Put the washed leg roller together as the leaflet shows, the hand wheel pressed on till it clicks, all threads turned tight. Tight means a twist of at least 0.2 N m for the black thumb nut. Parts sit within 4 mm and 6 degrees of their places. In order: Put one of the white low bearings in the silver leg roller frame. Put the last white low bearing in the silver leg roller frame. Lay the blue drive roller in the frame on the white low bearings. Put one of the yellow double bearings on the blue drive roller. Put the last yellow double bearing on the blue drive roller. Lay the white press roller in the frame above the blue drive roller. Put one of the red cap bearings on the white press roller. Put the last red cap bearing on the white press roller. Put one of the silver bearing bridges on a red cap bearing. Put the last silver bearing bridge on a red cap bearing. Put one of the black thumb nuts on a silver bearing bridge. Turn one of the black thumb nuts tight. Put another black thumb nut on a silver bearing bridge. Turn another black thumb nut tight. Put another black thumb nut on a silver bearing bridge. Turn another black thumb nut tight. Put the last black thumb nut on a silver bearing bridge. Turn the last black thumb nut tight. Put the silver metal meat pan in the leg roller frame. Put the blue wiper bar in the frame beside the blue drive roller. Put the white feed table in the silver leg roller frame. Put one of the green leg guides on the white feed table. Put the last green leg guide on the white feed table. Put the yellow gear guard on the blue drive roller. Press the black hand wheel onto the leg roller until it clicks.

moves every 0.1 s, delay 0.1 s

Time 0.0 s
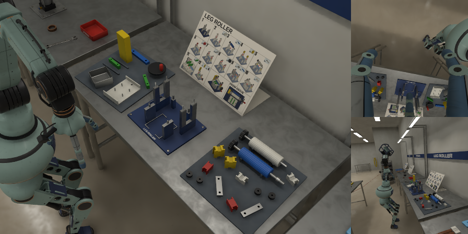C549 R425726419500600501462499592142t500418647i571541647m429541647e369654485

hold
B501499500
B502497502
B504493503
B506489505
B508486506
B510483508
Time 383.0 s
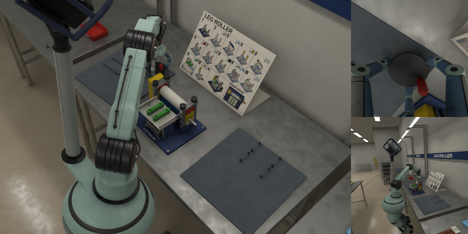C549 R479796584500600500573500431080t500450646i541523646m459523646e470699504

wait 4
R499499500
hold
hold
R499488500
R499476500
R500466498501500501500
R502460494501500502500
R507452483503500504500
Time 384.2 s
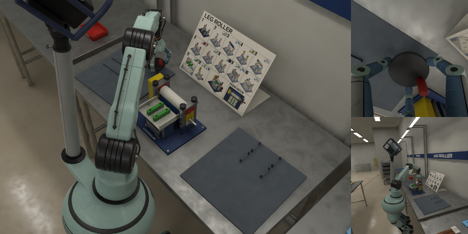C549 R479784583499600501573501431080t500450646i541523646m459522646e470692500

R512448472506501507500
R516451461508501509500
R519456454510501511500m536482488
R521462449511501513500
R522468446512501514500
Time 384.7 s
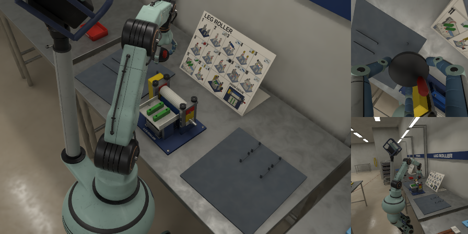C549 R486759565484597517570523432080t500450646i541522646m459523646e475667471

R523473444513501514500
R524477443514501515500
R526481440515501516500
R527486440515501516500
R527491441515501517500
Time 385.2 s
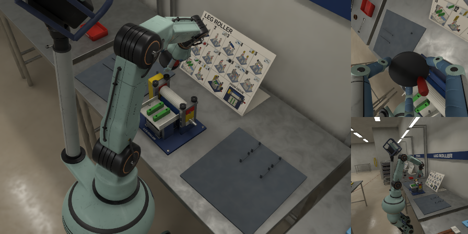C549 R499745534460581543556559442080t500450646i542522646m459523646e474656444

R528495441516501517500
R530501441517502517500
R531507441517502518500
R532514442518501518500i464482488
R533521444518501517500
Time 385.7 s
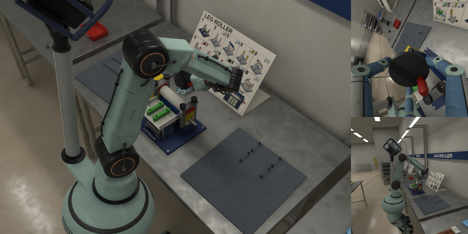C549 R514744502441547566531588465080t500450646i542522646m459523646e489660440

R532529449516501515500
R530538453515501514500
R527547460514500513500
R523554467511500510500
R516557477507501507500
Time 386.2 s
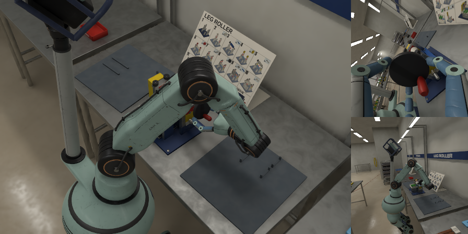C549 R529762477436509576506600493080t500450646i541523646m459523646e525686433

R509558485505500505500
R503546494
R499531501
R492515509500501500500
R488505514
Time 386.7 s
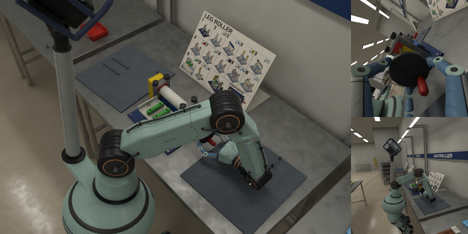C549 R532785473436500576500600500080t500450646i541523646m459523646e537705431

R491500510
hold
hold
hold
hold
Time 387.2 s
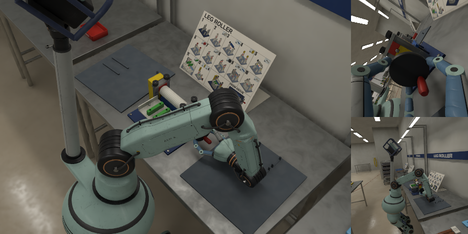C549 R529786476436500577500600500080t500450646i541523646m459523646e537704433

R499500502
R497500504t500523496i464482487m536483487
R496500504501501500500
R497500504
R497500504
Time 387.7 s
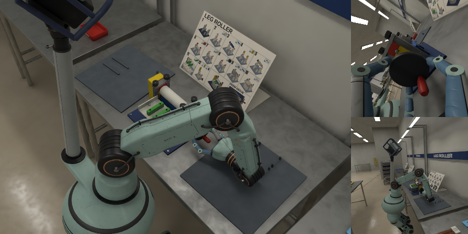C549 R528786478437500577500600500080t500450646i541523646m459523646e537704434

R497500504500501500500
R497500504
R496499504
R496499504
R497500504
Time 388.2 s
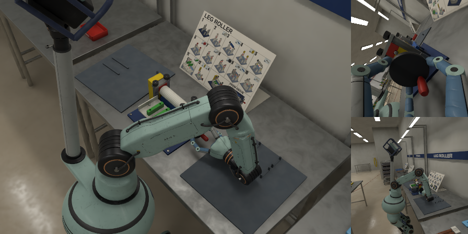C549 R526786480437500578500600500080t500450646i541523646m459523646e536703436

R497500504
R497500504
R497500504
R496500504
R496499504
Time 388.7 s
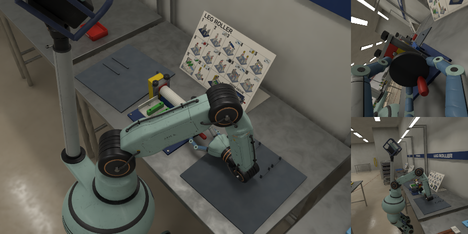C549 R524786482437500578500600500080t500450646i541523646m459523646e536703437

R497499504i463483487
R497500504
R497500504
hold
R500500500
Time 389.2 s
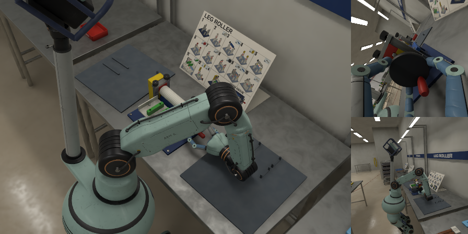C549 R523786484437500578500600501080t500450646i541523646m459523646e535703438

hold
R500500501500500500500
hold
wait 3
R501499499
R502499498
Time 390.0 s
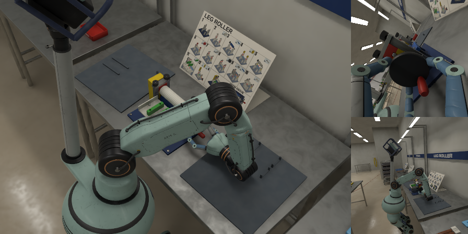C549 R523786483437499578500600501080t500450646i541523646m459523646e535703438

R503500496
R504500495
R503500496
R500500500
hold
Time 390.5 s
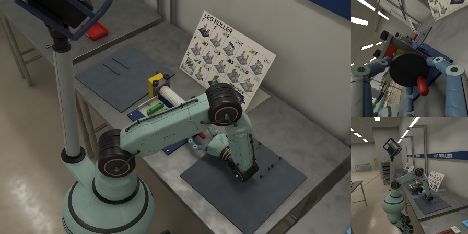C549 R524786483437499578500600501080t500450646i541523646m459523646e536703438

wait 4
R500499501
R499499501
R499500501
hold
hold
Rt500517497i472486492m529487492
Rt500506500i490495499m510495499
Rt500499500i501500500m499500500
Rt500497500i502502500m498501500
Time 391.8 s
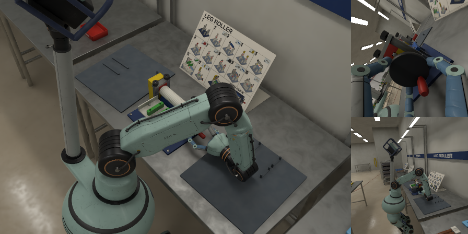C549 R524786483437499578500600501083t500449646i542524647m457524647e536703438

Rt500495500i504502500m496502500
Rt500488500i511507500m489507500
Rt500492500i510506500
Ri506504500m494504500
Rm499501500
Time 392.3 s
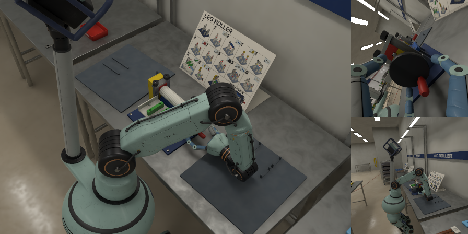C549 R523786483437500578500600501107t500439646i553531647m447530647e535703438

hold
R501500499
R507500491
R515500482
R520498475
R522494473498500498500
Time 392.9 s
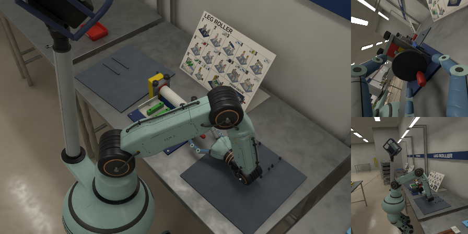C549 R529785476437500578500600501107t500439646i553531647m447531647e537704433

R518482478493500495500
R514470483489500491500
R510464487487500489500
R509463489486500489500
R509463490486500489500
